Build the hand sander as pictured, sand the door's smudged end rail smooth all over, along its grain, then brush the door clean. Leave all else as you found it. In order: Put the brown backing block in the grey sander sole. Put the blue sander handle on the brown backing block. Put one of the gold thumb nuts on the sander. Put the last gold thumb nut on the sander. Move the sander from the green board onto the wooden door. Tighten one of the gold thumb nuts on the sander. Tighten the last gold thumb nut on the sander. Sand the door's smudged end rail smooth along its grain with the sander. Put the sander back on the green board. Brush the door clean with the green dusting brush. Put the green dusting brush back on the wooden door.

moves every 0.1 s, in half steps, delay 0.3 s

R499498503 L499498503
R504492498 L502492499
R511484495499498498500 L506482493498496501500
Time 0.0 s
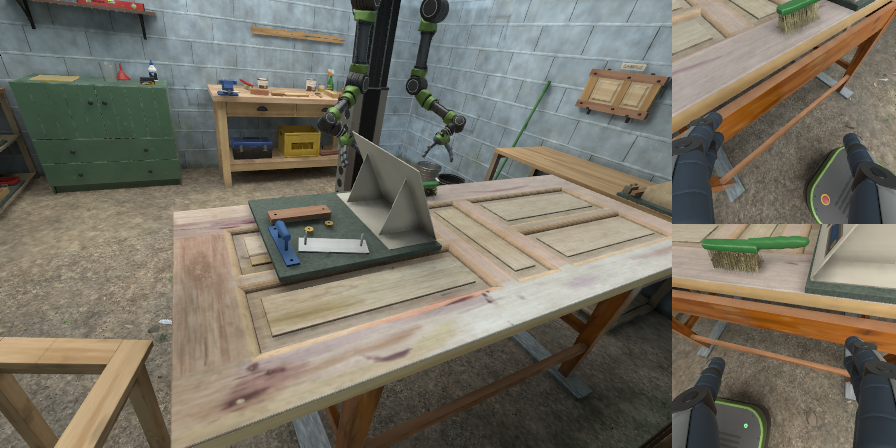C530 R537621616548570447426500433126t500425646i512574647m488574647e533542700 L655621668479569431407507536126t500575645i512426647m488426647e625542750

R519470489 L511468486498494501500
R526460485500498496500 L514454482499492503500
R534448479500496496500 L519440475499490503500
R543438475499496494500 L521430470497486504500
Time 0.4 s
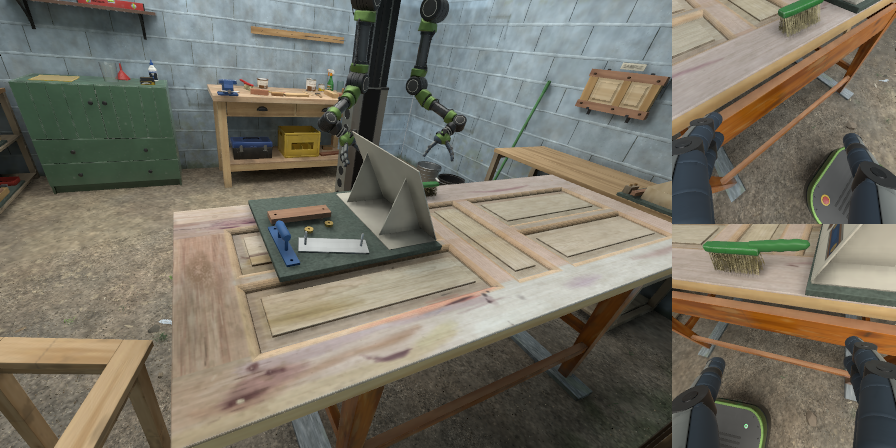C530 R538620615549569447426501433126t500425646i512574647m488574647e534542701 L656620667479569431407507535126t500575645i512426647m488426647e625542750

R551426471499496494500 L527416463497482504500
R558414468499496494500 L529404459495480504500
R565402465499496494500 L534390455495478503500
R572392461497496495500 L537378452495476503500
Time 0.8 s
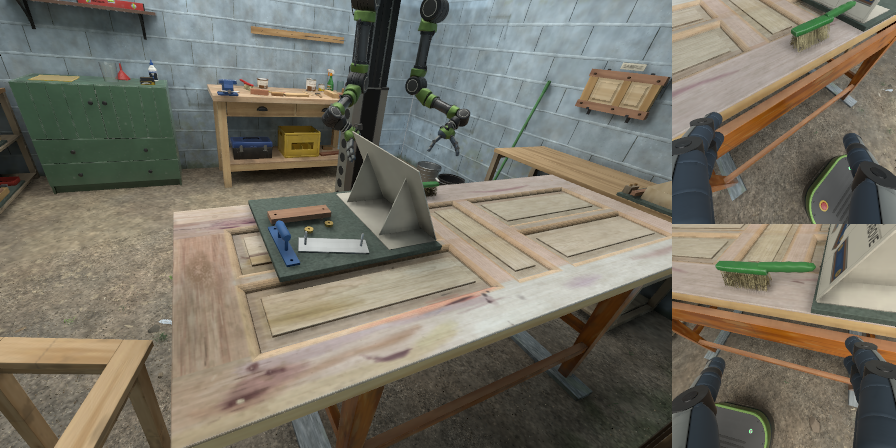C530 R545611611551568448427503432126t500425646i512574647m488574647e534542702 L659609662483568429404506528126t500575645i512426647m488426647e624542751

R579384460497498493500 L540370448495472503500
R582380459 L540364448493470503500
R585378460495500494500 L540362448490468502500
R586378461494502496500 L539360451490468502500
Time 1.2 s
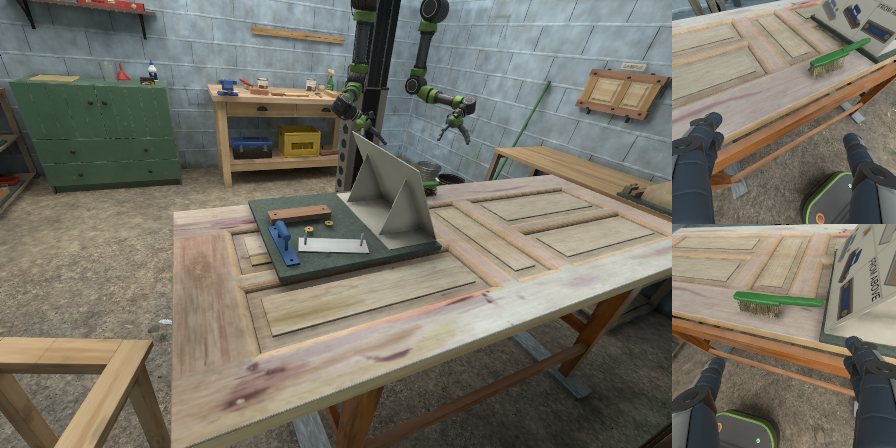C530 R556594604554567449429504430126t500425646i512574647m488574647e533542703 L666590654492567426401505515126t500575645i512426647m488426647e624542751

R585378464493504494500 L539362451490466502500
R585376464491506495500 L537364452490466502500
R584378467491506495500 L535372457489468501500
R582378468491508495500 L530380461489470501500
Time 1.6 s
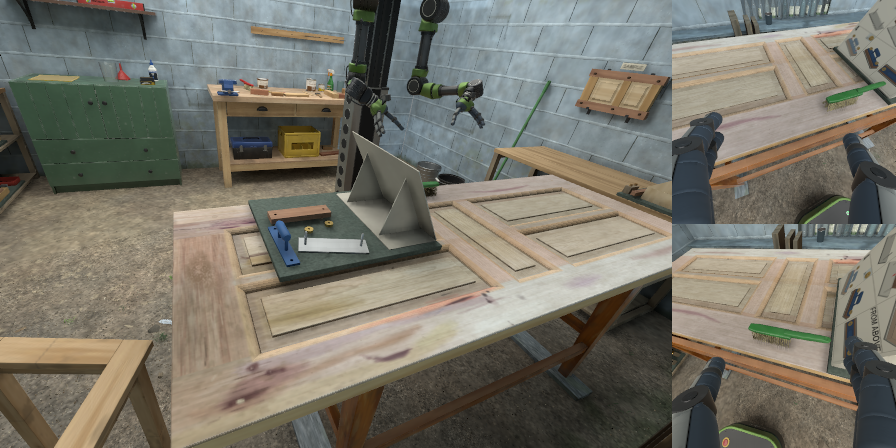C530 R571573597555564447428504431126t500425646i512574647m488574647e531542701 L673566644506563423400503496126t500575645i512426647m488426647e626542749

R577386472491508495500 L527396467489472501500
R570394475489508496500 L522410472489476501500
R562408482489508496500 L518426478489480501500
R554420483491508495500 L515440484491484500500
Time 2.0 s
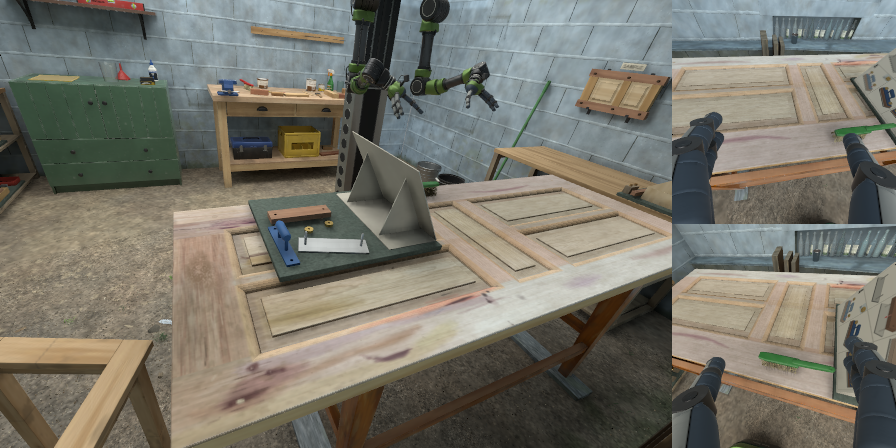C530 R586552591554561442425503434126t500425646i512574647m488574647e530542695 L680544636520559422403502476126t500575645i512426647m488426647e631542745

R543434488494508496500 L509460491
R533448491494506496500
R522464494
hold
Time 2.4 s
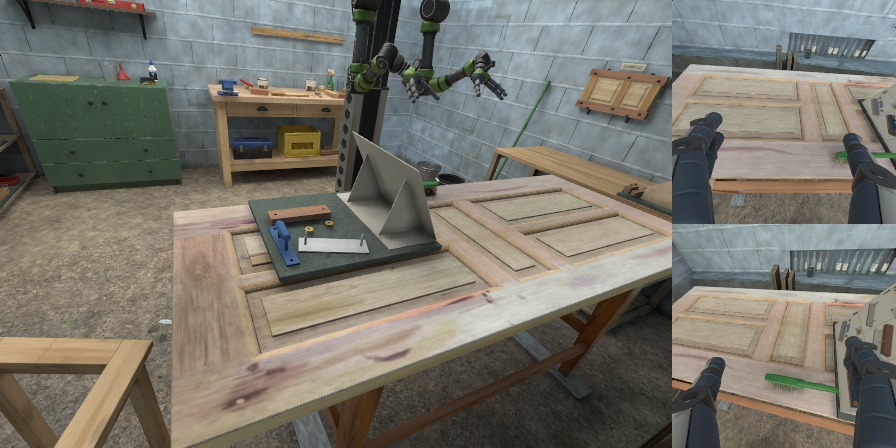C530 R597536587552557436422501438126t500425646i512574647m488574647e533542687 L683532632529555422406500465126t500575645i512426647m488426647e634542741

hold
hold
hold
hold
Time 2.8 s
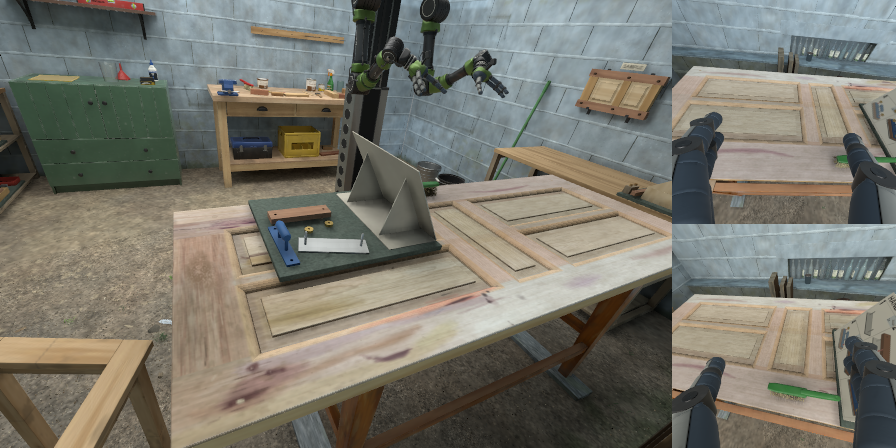C530 R601530585551555434421500439126t500425646i512574647m488574647e534542684 L684530632530555422407500464126t500575645i512426647m488426647e634541740

hold
R497498504 L497498504
hold
hold
L499498503
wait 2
B500499500
B498495500
B495487499
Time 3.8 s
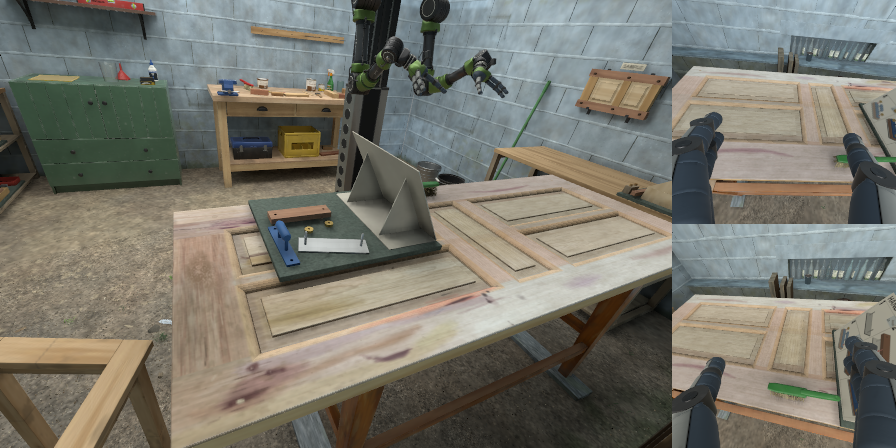C530 R601530586551554434421500439126t500425646i512574647m488574647e534542684 L684530632530555422407500464126t500575645i512426647m488426647e634542740

B491477498
B488467497
B485459497
B482452497
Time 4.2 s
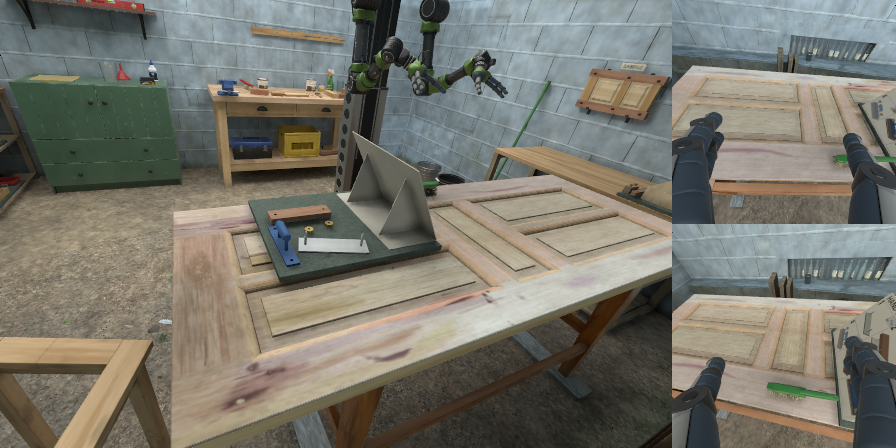C530 R599530585551555433421500439126t500425646i512574647m488574647e532542684 L682531632530555422407499464126t500575645i512426647m488426647e632542739

R494500501500500500500 B479447496
B478442496
B477439495
B476437495
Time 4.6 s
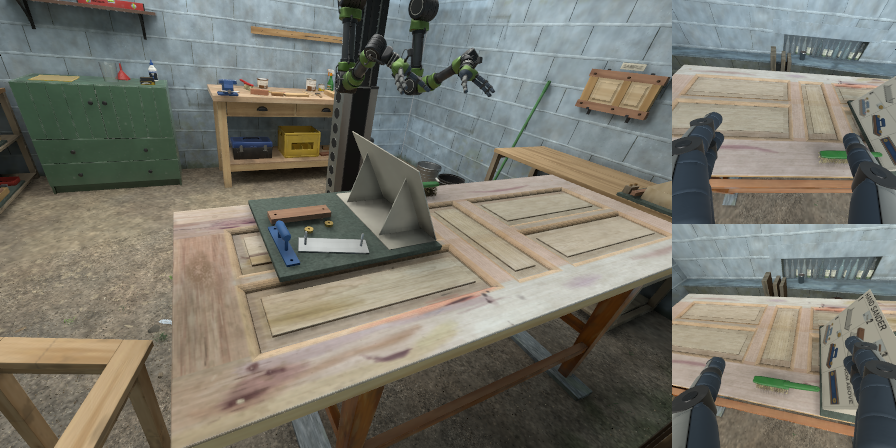C530 R579530582550555433420500440126t500425646i512574647m488574647e513542681 L662530628529555422406500465126t500575645i512426647m488426647e614542736

B475436495
B476436496
B477437496
B478441495
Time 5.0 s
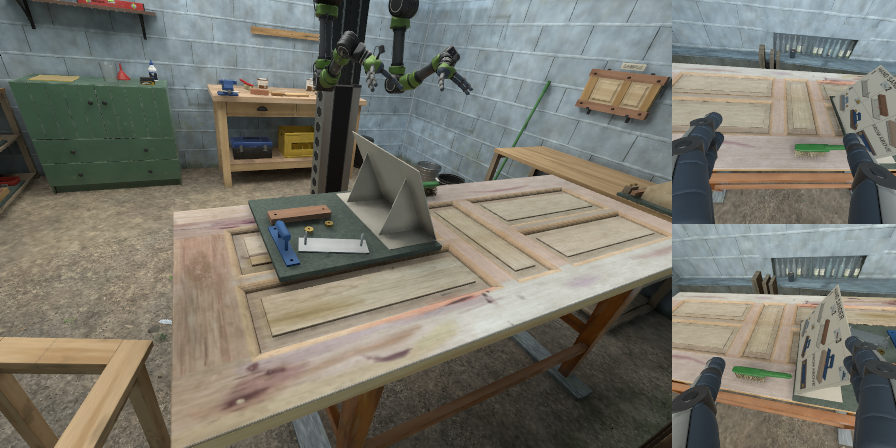C530 R549530578549555432419500441126t500425646i512574647m488574647e485542678 L634530623528555421406500466126t500575645i512426647m488426647e587542732

B479446496
B482452496
B485459497
B487467497
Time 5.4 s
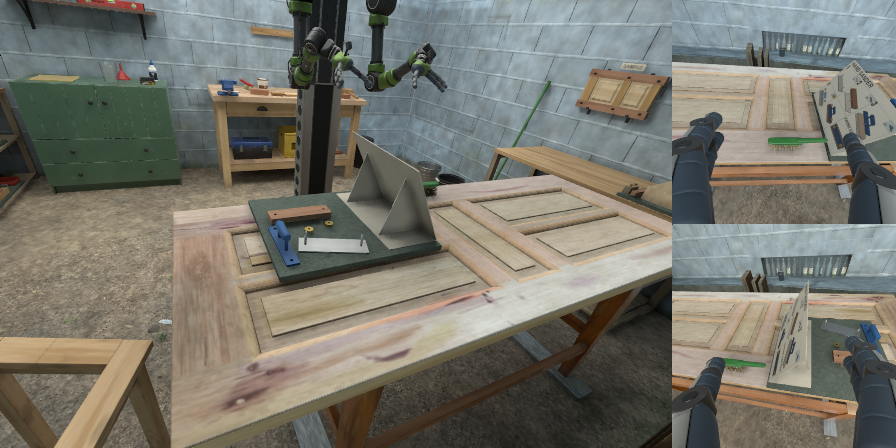C530 R518530574549555432418500442126t500425646i512574647m488574647e456542675 L603530617527555421405500468126t500575645i512426647m488426647e558542727

B490475498
R506498504 B494483499
hold
B500495500
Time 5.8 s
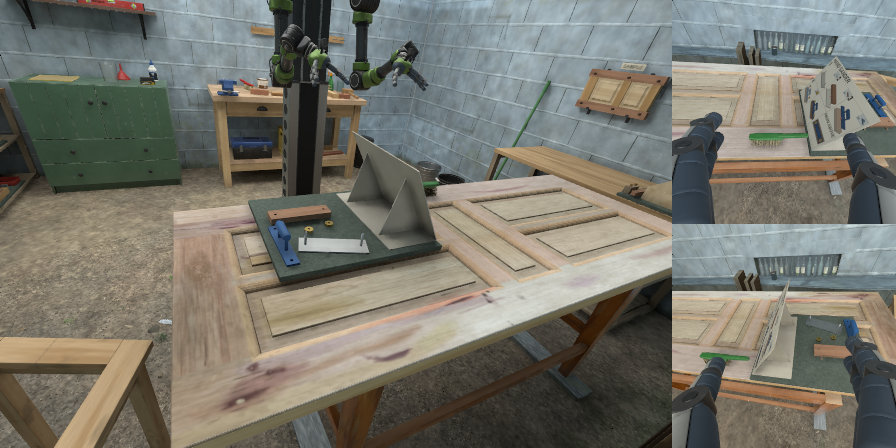C530 R497530572548555431418500443126t500425646i512574647m488574647e436542673 L582530614526555421405500468126t500575645i512426647m488426647e539541724

B500490499
B500481499
B500473498
B499465497
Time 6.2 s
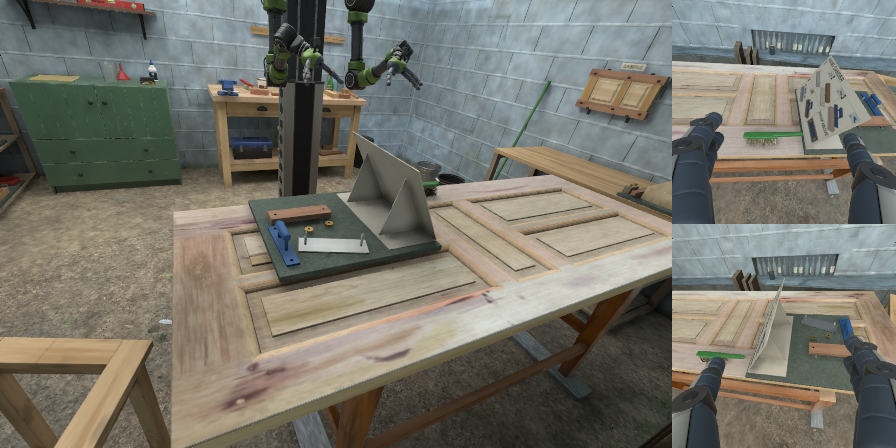C530 R492530571548555431418500443126t500425646i512574647m488574647e431542672 L577530613526555421405500469126t500575645i512426647m488426647e534541723

B499457496
B499451496
B500446496
B499442496
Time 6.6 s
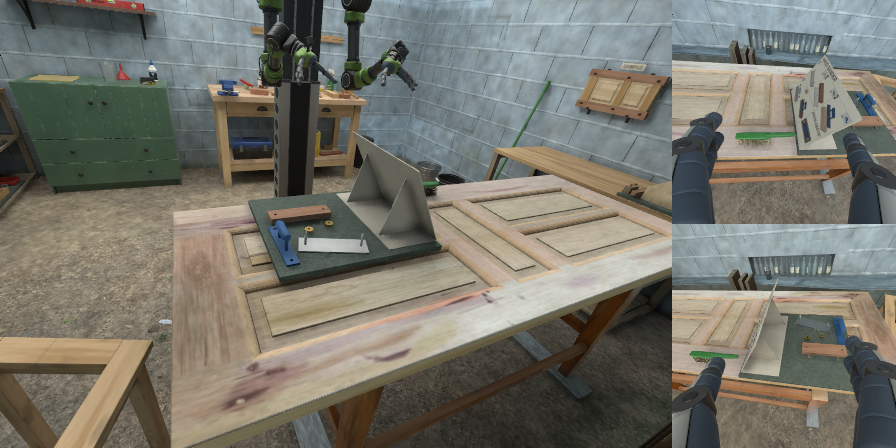C530 R483530566547555431417500444126t500425646i512574647m488574647e421542668 L568531608525555420405499469126t500575645i512426647m488426647e524542718

B499439496
B499436496
B500434495
B499433495
